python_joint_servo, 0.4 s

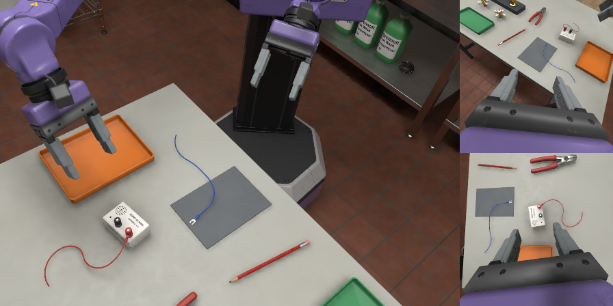R joints 110 47 62 41 111 90 -87, 671 -428 158, 35 40 -85, 75 -66 0, 64. L joints 140 3 60 113 54 52 89, 476 -105 160, 72 -33 -62, -42 -91 -1, 70. Torso joints 649. Camera 1131 -243 758, -63 6 -78, 1 100 7
right.servo_j([1.920, 0.818, 1.074, 0.710, 1.934, 1.566, -1.524])
right.gripper.move(0.064)
left.servo_j([2.447, 0.044, 1.041, 1.975, 0.947, 0.912, 1.555])
left.gripper.move(0.070)
torso.move(0.649)

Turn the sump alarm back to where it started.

right.servo_j([1.918, 0.790, 1.072, 0.692, 1.929, 1.574, -1.515])
left.servo_j([2.439, 0.072, 1.025, 1.986, 0.933, 0.895, 1.559])
